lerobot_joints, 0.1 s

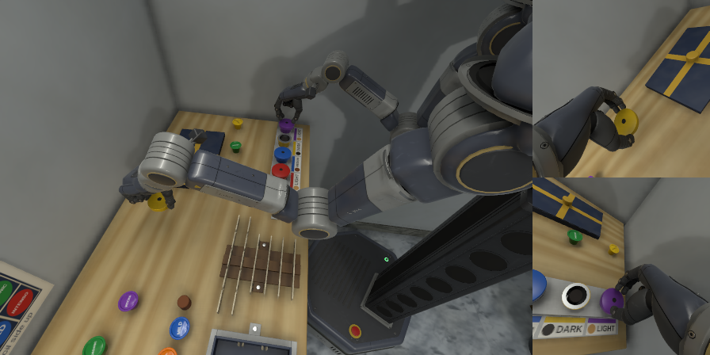R joints -6 17 -11 100 -2 -79 8, 510 -91 76, 1 0 -100, 99 17 1, 31, tips 15 23 125, 24 68 125, 6 68 125, -10 40 66, -21 39 59. L joints 17 33 17 85 6 -82 -24, 548 412 109, 1 1 -100, -98 -17 -2, 51, tips 15 -12 125, 24 -77 126, 6 -77 126, -10 -42 57, -21 -41 53. Torso joints 564. Base. Camera 162 528 595, 36 -53 -77, -80 -60 4
{"right_j1.pos": -5.5, "right_j2.pos": 16.9, "right_j3.pos": -11.3, "right_j4.pos": 99.7, "right_j5.pos": -1.5, "right_j6.pos": -78.7, "right_j7.pos": 7.7, "right_grip.pos": 32, "right_thumb_x.pos": 15.4, "right_thumb_y.pos": 22.7, "right_thumb_z.pos": 124.6, "right_index_x.pos": 23.9, "right_index_y.pos": 68.4, "right_index_z.pos": 125.5, "right_middle_x.pos": 6.4, "right_middle_y.pos": 68.3, "right_middle_z.pos": 125.4, "right_ring_x.pos": -10.1, "right_ring_y.pos": 40.1, "right_ring_z.pos": 66.3, "right_little_x.pos": -21.3, "right_little_y.pos": 39.3, "right_little_z.pos": 59.4, "left_j1.pos": 17.3, "left_j2.pos": 33.0, "left_j3.pos": 17.1, "left_j4.pos": 85.4, "left_j5.pos": 5.6, "left_j6.pos": -82.1, "left_j7.pos": -23.8, "left_grip.pos": 53, "left_thumb_x.pos": 14.9, "left_thumb_y.pos": -11.7, "left_thumb_z.pos": 124.6, "left_index_x.pos": 23.9, "left_index_y.pos": -77.5, "left_index_z.pos": 125.5, "left_middle_x.pos": 6.2, "left_middle_y.pos": -77.4, "left_middle_z.pos": 125.8, "left_ring_x.pos": -9.8, "left_ring_y.pos": -42.2, "left_ring_z.pos": 57.4, "left_little_x.pos": -21.4, "left_little_y.pos": -41.0, "left_little_z.pos": 52.6, "t1.pos": 564.5, "forward.pos": 0.0, "left.pos": 0.0, "turn_left.pos": 0.0}

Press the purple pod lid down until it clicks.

{"right_j1.pos": -5.5, "right_j2.pos": 16.5, "right_j3.pos": -11.3, "right_j4.pos": 99.3, "right_j5.pos": -1.6, "right_j6.pos": -77.9, "right_j7.pos": 7.6, "right_grip.pos": 26, "right_thumb_x.pos": 15.4, "right_thumb_y.pos": 26.1, "right_thumb_z.pos": 124.1, "right_index_x.pos": 23.9, "right_index_y.pos": 66.8, "right_index_z.pos": 125.0, "right_middle_x.pos": 6.4, "right_middle_y.pos": 66.7, "right_middle_z.pos": 124.9, "right_ring_x.pos": -10.1, "right_ring_y.pos": 40.2, "right_ring_z.pos": 65.6, "right_little_x.pos": -21.3, "right_little_y.pos": 38.8, "right_little_z.pos": 58.9, "left_j1.pos": 17.3, "left_j2.pos": 33.0, "left_j3.pos": 17.1, "left_j4.pos": 85.4, "left_j5.pos": 5.6, "left_j6.pos": -82.2, "left_j7.pos": -23.8, "left_grip.pos": 38, "left_thumb_x.pos": 16.0, "left_thumb_y.pos": -19.0, "left_thumb_z.pos": 123.6, "left_index_x.pos": 23.6, "left_index_y.pos": -74.6, "left_index_z.pos": 124.8, "left_middle_x.pos": 6.2, "left_middle_y.pos": -73.9, "left_middle_z.pos": 125.2, "left_ring_x.pos": -9.9, "left_ring_y.pos": -41.5, "left_ring_z.pos": 57.9, "left_little_x.pos": -21.0, "left_little_y.pos": -40.3, "left_little_z.pos": 53.2, "t1.pos": 564.4, "forward.pos": 0.0, "left.pos": 0.0, "turn_left.pos": 0.0}
